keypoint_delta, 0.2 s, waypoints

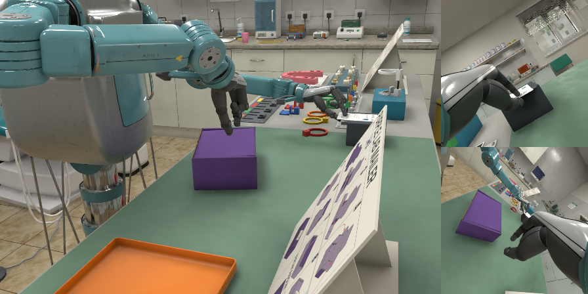R 14 259 843, 8 99 15, 47 -17 86, 10, tips 15 29 125, 15 65 126, 6 44 74. L 358 379 1286, 53 69 -49, -67 70 26, 1, tips 15 -35 125, 16 -57 126, 6 -44 74. Base. Camera 1300, -2 34 94, 100 5 0

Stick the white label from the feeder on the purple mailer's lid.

R500500500498501496502499504t500500500i500500500m500500500 L500499499503499501497505503t500499500i500503499m500500501 B500500500
